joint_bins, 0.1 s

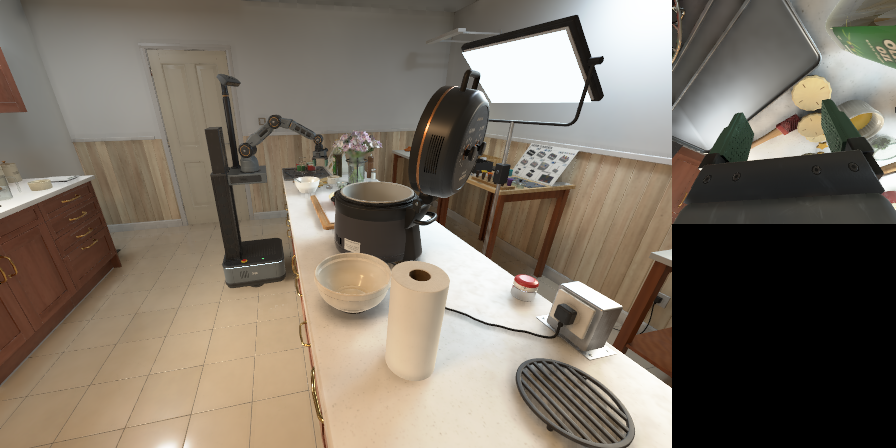R joints 18 43 75 1 59 -77, 597 -173 110, 5 0 -100, 85 -52 5, 84. Torso joints 568. Base. Camera 204 -2320 545, 21 89 -40, 97 -24 -1

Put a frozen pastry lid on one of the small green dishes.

130 135 118 129 132 111 229 128 128 128 128
